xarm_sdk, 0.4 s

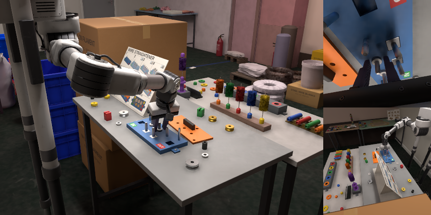R 542 -148 35, 5 34 -94, -99 13 0, 30. Base. Camera -27 -1035 550, 50 78 -38, 84 -55 0
arm.set_servo_cartesian([541.9, -147.7, 34.6, -179.9, 20.2, -97.7])
arm.set_gripper_position(230)
base.move(0.0, 0.0, 0.0)

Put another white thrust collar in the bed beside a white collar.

arm.set_servo_cartesian([548.3, -178.5, 79.4, -178.8, 17.3, -94.1])
